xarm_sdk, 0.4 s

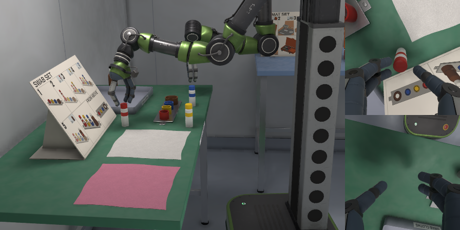R 394 -229 89, 0 0 -100, -18 98 0, 53, tips 0 -36 145, 12 35 146, -12 35 146. L 663 169 107, 0 0 -100, 62 78 0, 36, tips 0 27 146, 12 -26 147, -12 -26 147. Base. Camera 408 1756 595, 4 -94 -33, -100 -3 -4
right.set_servo_cartesian([394.1, -229.3, 88.7, -180.0, 0.1, -169.7])
right.set_gripper_position(359)
right.move_thumb(0.0, -35.5, 145.2)
right.move_index(11.5, 34.8, 146.3)
right.move_middle(-11.5, 34.8, 146.3)
left.set_servo_cartesian([663.2, 168.7, 106.9, -179.9, 0.1, 141.7])
left.set_gripper_position(245)
left.move_thumb(0.0, 27.2, 145.7)
left.move_index(11.5, -26.1, 146.9)
left.move_middle(-11.5, -26.2, 146.9)
base.move(0.0, 0.0, 0.0)

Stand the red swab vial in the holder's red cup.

right.set_servo_cartesian([394.1, -229.4, 88.7, -180.0, 0.1, -169.7])
right.set_gripper_position(363)
right.move_thumb(0.0, -35.8, 145.2)
right.move_index(11.5, 35.2, 146.4)
right.move_middle(-11.5, 35.2, 146.4)
left.set_servo_cartesian([663.2, 168.5, 88.9, -179.9, 0.2, 141.7])
left.set_gripper_position(127)
left.move_thumb(0.0, 17.6, 145.7)
left.move_index(11.5, -16.8, 146.9)
left.move_middle(-11.5, -16.9, 146.9)
base.move(0.0, 0.1, 0.0)
